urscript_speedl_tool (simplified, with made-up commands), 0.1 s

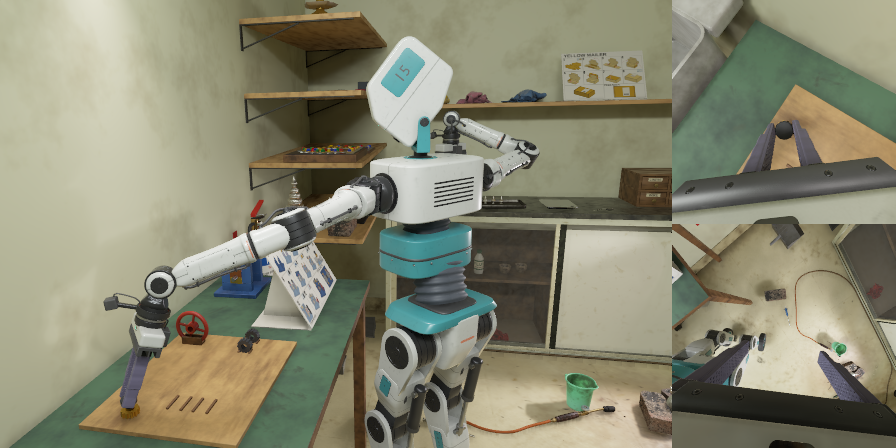R 443 320 1868, 0 100 0, 81 0 58, 128. L -458 593 895, -32 93 -19, -49 1 87, 32. Base. Camera 659, -1 24 97, 100 2 0

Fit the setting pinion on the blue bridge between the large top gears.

right: speedl(in_tool([0.000, 0.000, 0.000, 0.00, 0.00, 0.00]), a=5)
right: rq_move(0)
left: speedl(in_tool([0.024, 0.043, -0.149, -0.03, 0.00, 0.08]), a=5)
left: rq_move(210)
set_base([0.000, 0.000, 0.00])
